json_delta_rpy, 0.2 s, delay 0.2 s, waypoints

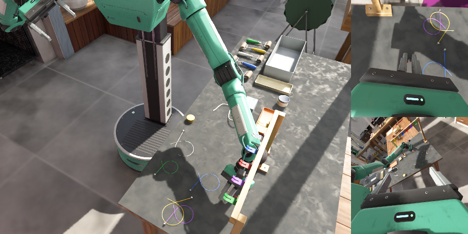R 486 -38 518, 10 88 -47, 89 -29 -35, 110. L 627 660 32, 61 -26 -74, -38 -92 1, 13. Camera 1097 653 945, -63 -26 -73, -39 92 0

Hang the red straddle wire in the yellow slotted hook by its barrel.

{"right": {"position": {"x": 0.0, "y": -0.4, "z": -0.2}, "rotation": {"roll": 0.1, "pitch": -0.1, "yaw": 0.0}}, "left": {"position": {"x": -1.9, "y": -0.8, "z": -8.0}, "rotation": {"roll": -0.1, "pitch": -0.4, "yaw": 0.1}}}
